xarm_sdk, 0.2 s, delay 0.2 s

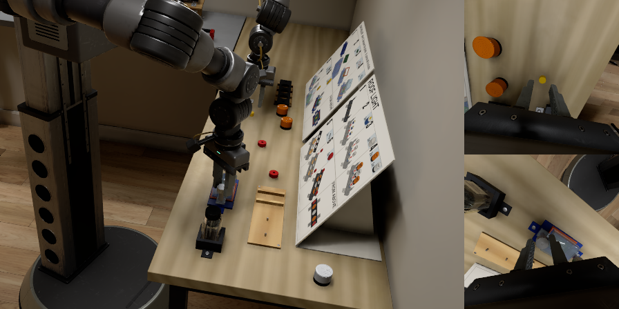R 494 -122 56, 0 0 -100, -91 41 0, 30. L 364 343 48, 1 0 -100, -95 -31 -1, 32. Base. Camera 886 -1008 773, -33 77 -54, 89 44 9
right.set_servo_cartesian([494.4, -121.8, 55.8, -180.0, 0.0, -114.2])
right.set_gripper_position(231)
left.set_servo_cartesian([364.4, 343.0, 47.9, -179.5, 0.0, -71.8])
left.set_gripper_position(246)
base.move(0.0, 0.0, 0.0)

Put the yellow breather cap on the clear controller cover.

right.set_servo_cartesian([493.8, -121.6, 54.7, -179.9, 0.1, -61.5])
left.set_servo_cartesian([364.1, 343.1, 47.3, -179.5, 0.2, -71.8])
base.move(-0.1, 0.0, 0.0)
